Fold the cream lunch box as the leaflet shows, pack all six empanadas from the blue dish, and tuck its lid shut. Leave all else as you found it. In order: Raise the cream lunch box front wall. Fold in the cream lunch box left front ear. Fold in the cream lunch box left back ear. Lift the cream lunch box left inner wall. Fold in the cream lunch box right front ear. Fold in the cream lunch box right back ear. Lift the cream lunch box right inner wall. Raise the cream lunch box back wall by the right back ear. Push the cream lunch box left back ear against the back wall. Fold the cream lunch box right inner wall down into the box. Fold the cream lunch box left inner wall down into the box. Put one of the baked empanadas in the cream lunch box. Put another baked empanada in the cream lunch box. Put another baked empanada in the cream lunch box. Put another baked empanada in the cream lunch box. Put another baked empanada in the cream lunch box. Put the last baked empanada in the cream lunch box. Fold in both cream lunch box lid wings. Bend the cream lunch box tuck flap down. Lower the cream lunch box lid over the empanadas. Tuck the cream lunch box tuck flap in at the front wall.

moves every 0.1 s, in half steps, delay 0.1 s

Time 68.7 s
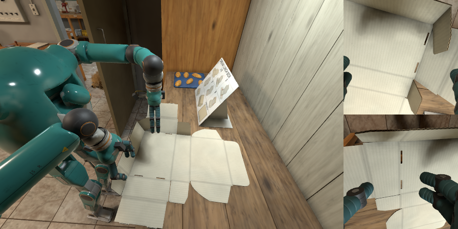C539 R457615323529593521506476597051t500459646i512527647m488527647e388576258 L484608375500600500492500600126t500576646i512426646m488426646e454562443

R438498466508498488500t500511500i500494500m500494500e393446462 L509530464
R448500470508498488500t500512499i500496499 L507528466
R460506476507498490500t500513499 L506530473
R465512478507496493500t500505499i500495499m500496499 L506532479
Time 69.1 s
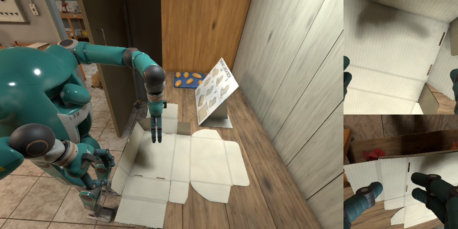C539 R446615317536589526502471596033t500471646i512521647m488521647e366563252 L485614368500600500492500600126t500576646i512426646m488426646e453564435

R471522481507496493500t500512496i500489497m500488497 L504534487
R474532481507498493500t500502500i500499500m500498500 L501534493
R477538484507498493500t500510497i500495498m500494498 L501536499
R480538486504498493500t500499502i500506502m500506502 L500538500
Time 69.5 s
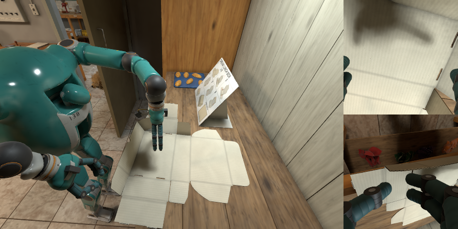C539 R439621312541585532497466594017t500481644i512515645m488515646e356547254 L486622366500600500492500600126t500576646i512426646m488426646e452568433

R484538491504498493500m500505501 L500544500
R491534495507498493500t500496502 L500544500
R496530496 L500544500
R499528499i500501500 L499544499
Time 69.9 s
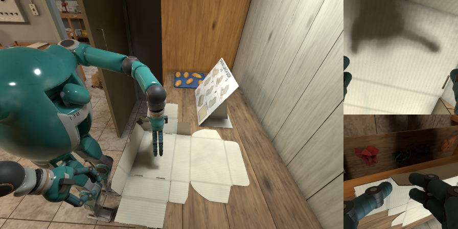C539 R437629311545582536494463593023t500479645i512520647m488519647e356544255 L486632366500600500492500600126t500576646i512426646m488426646e451574433

R500526500 L499540499
R503524500 L500538500
R504524501 L500534500
R506524503 L499530501
